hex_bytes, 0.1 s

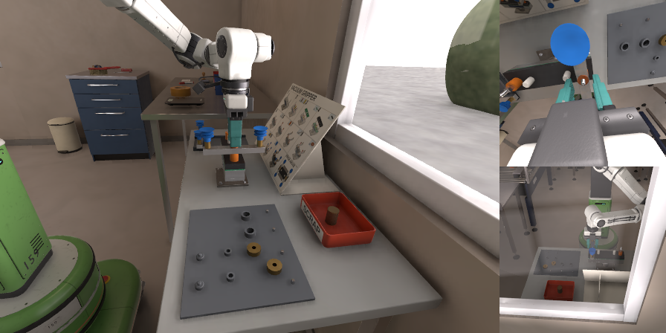R -34 226 606, 0 100 1, 18 1 -98, 38. Base. Camera 395, 2 45 89, 100 -3 0

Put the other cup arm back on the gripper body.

7E379C7277FF80289C993800800800
